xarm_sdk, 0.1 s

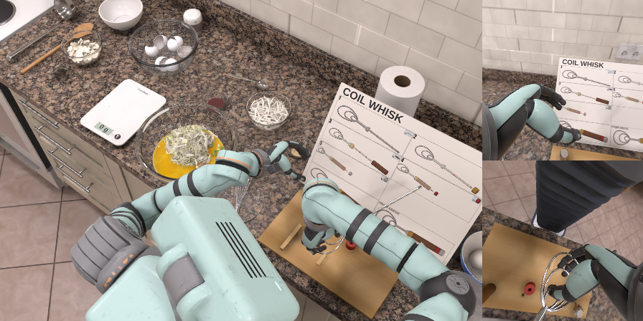R 408 0 105, 58 -28 -76, -66 38 -65, 28, tips 13 16 104, 18 60 104, 3 54 103. L 490 132 199, 36 -68 -64, -90 -43 -5, 50, tips 13 -8 104, 18 -71 105, 4 -71 106. Base. Camera -136 -192 1197, 45 37 -81, 61 -79 -2
right.set_servo_cartesian([408.5, -0.1, 105.5, -139.7, 2.1, -118.4])
right.set_gripper_position(299)
right.move_thumb(13.1, 16.4, 103.6)
right.move_index(18.5, 60.4, 103.5)
right.move_middle(3.2, 54.3, 102.8)
left.set_servo_cartesian([490.0, 131.9, 199.0, -175.1, -50.4, -68.2])
left.set_gripper_position(526)
left.move_thumb(12.7, -8.2, 104.4)
left.move_index(17.7, -70.7, 105.1)
left.move_middle(3.5, -70.7, 105.7)
base.move(0.0, 0.0, 0.0)

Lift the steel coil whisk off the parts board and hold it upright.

right.set_servo_cartesian([409.1, -10.8, 107.8, -134.7, 1.7, -110.8])
right.set_gripper_position(144)
right.move_thumb(16.0, 37.5, 98.5)
right.move_index(16.7, 47.6, 101.2)
right.move_middle(3.2, 54.2, 102.8)
left.set_servo_cartesian([488.5, 130.3, 195.0, -175.8, -48.6, -70.6])
left.set_gripper_position(529)
left.move_thumb(12.9, -7.5, 104.2)
left.move_middle(3.5, -70.7, 105.8)
